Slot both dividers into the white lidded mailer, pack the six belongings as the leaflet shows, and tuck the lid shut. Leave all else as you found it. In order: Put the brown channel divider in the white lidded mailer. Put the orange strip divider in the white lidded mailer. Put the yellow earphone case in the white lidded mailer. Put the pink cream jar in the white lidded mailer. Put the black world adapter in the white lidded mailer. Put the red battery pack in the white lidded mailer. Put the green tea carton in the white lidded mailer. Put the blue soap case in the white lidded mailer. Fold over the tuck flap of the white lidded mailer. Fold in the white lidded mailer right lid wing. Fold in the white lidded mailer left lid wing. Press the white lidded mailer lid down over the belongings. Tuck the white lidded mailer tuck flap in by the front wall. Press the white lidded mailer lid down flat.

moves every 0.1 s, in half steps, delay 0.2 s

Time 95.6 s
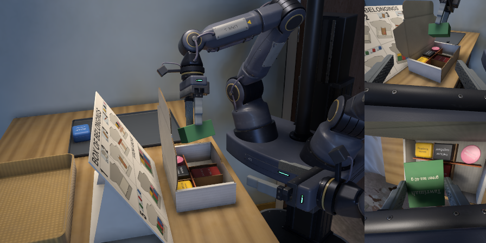C524 R501603470496590457471540587066e576537522 L537603411431507572572513568110e619556420

R530552448532514516500
R523546460523510512500
R514534478514506508500
R509522489508504506500
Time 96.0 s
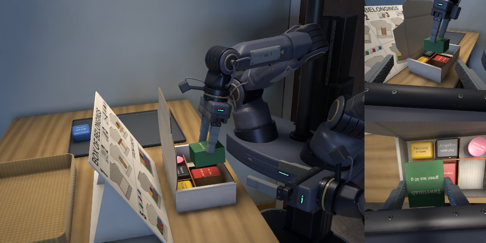C524 R508611457480597485478511597066e587556505 L537603411431507572572513568110e619556420

R505508498
R502502501
hold
hold
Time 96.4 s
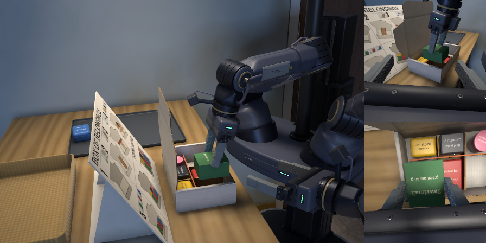C524 R511618452474597496483499598066e589563501 L537603411431507572572513568110e619556420

R499506502
R501516503e501512492
R501530503e504518491
R500542504e505520489
R501550503e503522488
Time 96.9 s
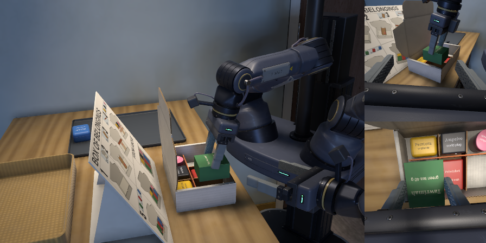C524 R511620452475597495482500598066e589564501 L537603411431507572572513568110e619556420

R499550502e503522488
R499544502
R500534504
R501524503
